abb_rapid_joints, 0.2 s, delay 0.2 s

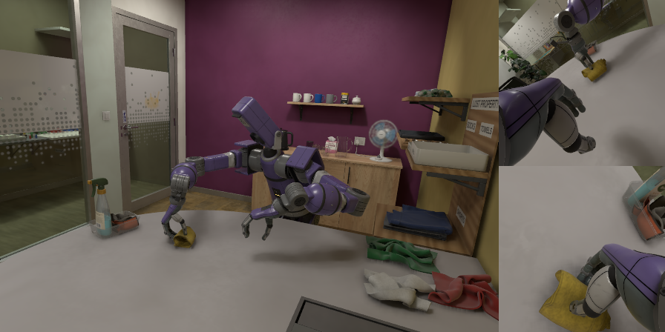R joints 122 17 -87 63 76 -91 97, 637 -66 40, -28 36 -89, 55 -70 -46, 36, tips 15 20 124, 21 71 126, 4 71 126, -13 71 122. L joints 86 72 -41 107 105 -61 -32, 517 252 114, 10 -15 -98, -54 83 -18, 47, tips 15 -16 125, 21 -78 126, 4 -78 126, -12 -79 121. Torso joints 267. Base. Camera 1330 910 617, -74 -64 -22, -66 75 4
T_ROB_R: MoveAbsJ [122.2,17.1,-87.2,62.7,76.1,-90.9,97.1], vmax, fine, tool0;
T_ROB_R: g_MoveTo 36.1;
T_ROB_R: Set_thumb [14.7,19.8,124.5];
T_ROB_R: Set_index [20.8,70.9,125.6];
T_ROB_R: Set_middle [3.8,71.0,125.5];
T_ROB_R: Set_ring [-12.7,71.4,121.7];
T_ROB_L: MoveAbsJ [85.8,72.4,-41.0,106.7,105.4,-61.3,-32.2], vmax, fine, tool0;
T_ROB_L: g_MoveTo 46.8;
T_ROB_L: Set_thumb [15.2,-16.1,124.6];
T_ROB_L: Set_index [20.9,-78.0,125.7];
T_ROB_L: Set_middle [4.0,-77.7,125.5];
T_ROB_L: Set_ring [-12.3,-78.7,121.3];
Set_torso [267.0];
Set_base [0.0,0.0,0.0];

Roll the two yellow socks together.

T_ROB_R: MoveAbsJ [123.2,17.0,-89.4,65.5,72.1,-91.6,100.2], vmax, fine, tool0;
T_ROB_R: g_MoveTo 45.8;
T_ROB_R: Set_thumb [15.5,14.5,123.5];
T_ROB_R: Set_index [20.8,76.4,125.6];
T_ROB_R: Set_middle [3.8,76.6,125.6];
T_ROB_R: Set_ring [-12.8,76.7,121.8];
T_ROB_L: g_MoveTo 46.3;
T_ROB_L: Set_thumb [15.4,-16.1,124.7];
T_ROB_L: Set_index [20.9,-77.4,125.2];
T_ROB_L: Set_middle [4.0,-77.6,125.0];
T_ROB_L: Set_ring [-12.3,-78.9,121.3];
